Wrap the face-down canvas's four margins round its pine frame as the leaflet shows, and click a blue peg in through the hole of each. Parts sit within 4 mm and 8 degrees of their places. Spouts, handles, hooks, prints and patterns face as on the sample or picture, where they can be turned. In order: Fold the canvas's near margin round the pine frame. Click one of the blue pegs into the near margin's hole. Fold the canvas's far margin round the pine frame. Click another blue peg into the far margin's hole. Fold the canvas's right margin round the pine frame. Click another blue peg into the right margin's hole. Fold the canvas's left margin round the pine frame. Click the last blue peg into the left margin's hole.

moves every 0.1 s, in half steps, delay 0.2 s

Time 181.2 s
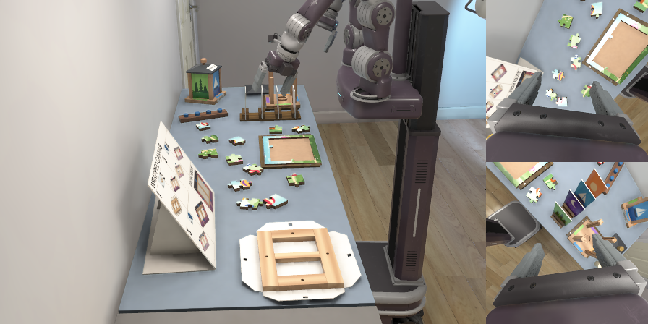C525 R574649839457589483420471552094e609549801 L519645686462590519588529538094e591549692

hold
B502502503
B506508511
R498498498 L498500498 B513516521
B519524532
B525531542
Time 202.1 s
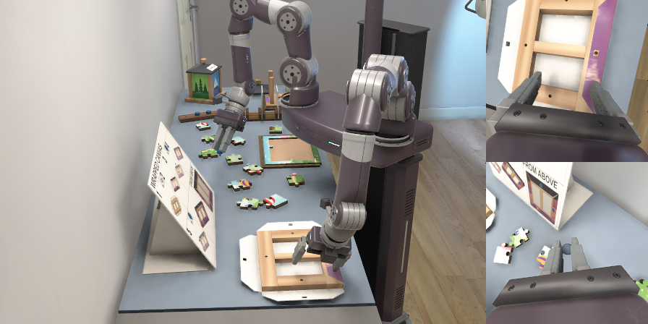C525 R477691674462576447418499558019e503579706 L538710545476586545597526503094e566599546

R547504400498474500500
R547504398498476500500
R551506401498476500500
R553506401498476500500
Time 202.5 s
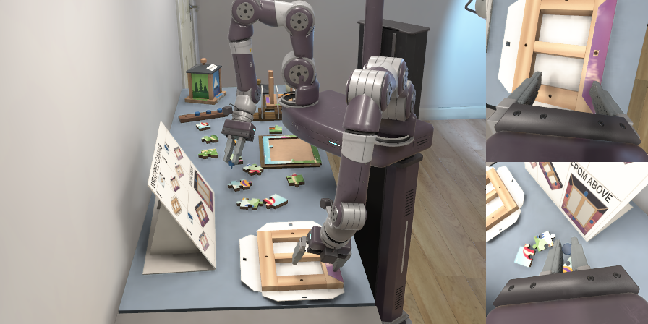C525 R486692653473576441409500541019e502579690 L538710545476586545597526503094e566599545

R553506401498476500500
R553506401498476500500
R554508403498478500500
R556508406498478500500
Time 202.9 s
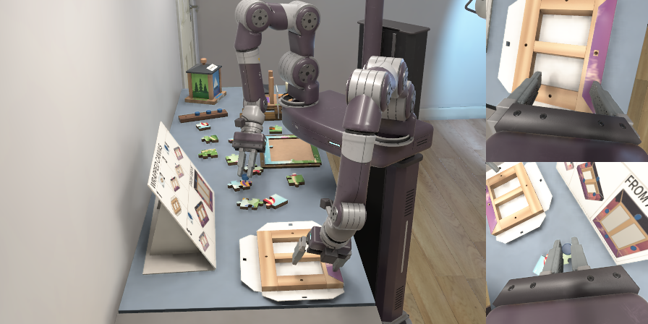C525 R498694631483576437403500525019e507581671 L538710545476586545597526503094e566599545

R558508404498478500500
R558508406498480500500
R560508407498480500500
R562508407498480500500
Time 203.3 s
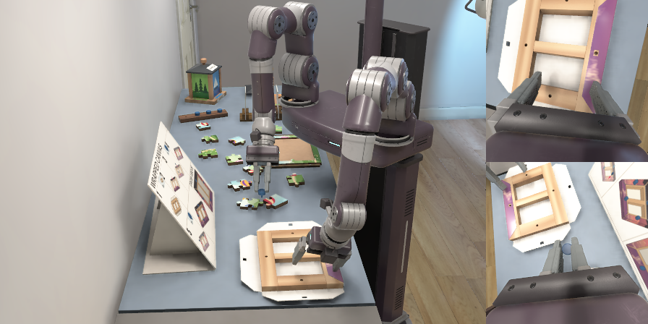C525 R510696610493576435400500510019e516583655 L538710545476586545597526503094e566599545

R565508410498480500500
R567510412498480500500
R568512415498482498500
R572512416498482498500
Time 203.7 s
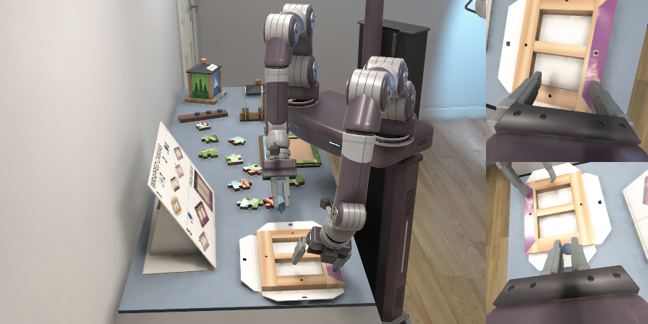C525 R523699591502576435400499496019e525587644 L538710545476586545597526503094e566599545

R575512420500482500500
R574514426500484500500
R560516444498488500500
R540514466498492498500
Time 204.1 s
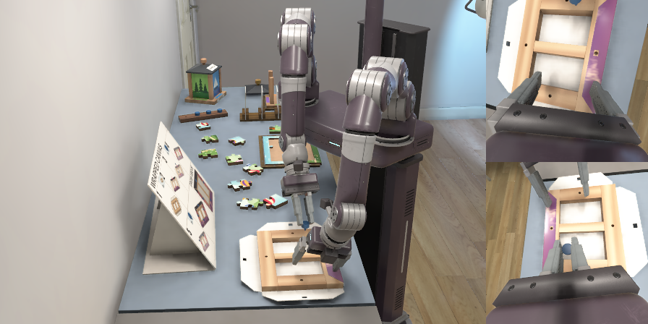C525 R539702573511576436402499483019e534592634 L538710545476586545597526503094e566599545

R524510483498494498500
R512504490
R505500495
hold
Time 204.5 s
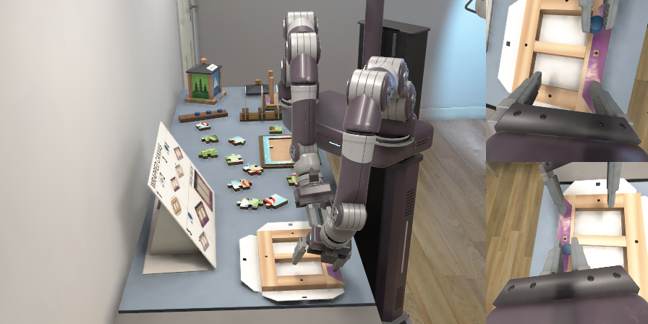C525 R547705566515576436403500477019e539597629 L538710545476586545597526503094e566599545

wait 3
R500500502
R499500504
R499500504
hold
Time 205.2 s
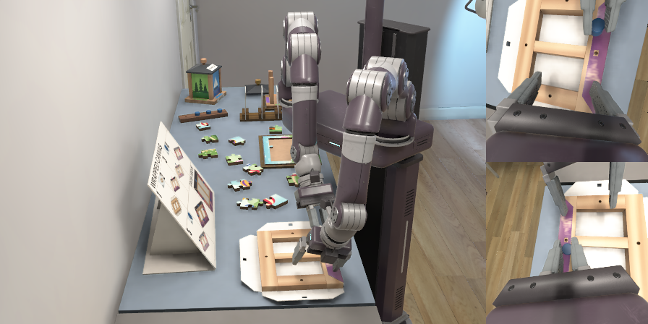C525 R548705566515575436403500477019e539597629 L538710545476586545597526503094e566599545

hold
R505504485
R511510468
R511514468
R507516477
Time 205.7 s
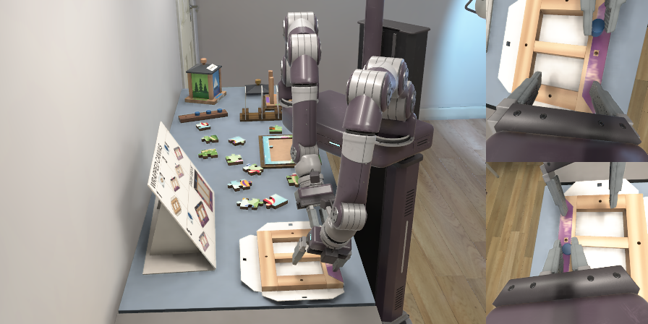C525 R548705565515575436403500477019e540598628 L538710545476586545597526503094e566599545

R505516489
R502516498
R500516502
R499520504
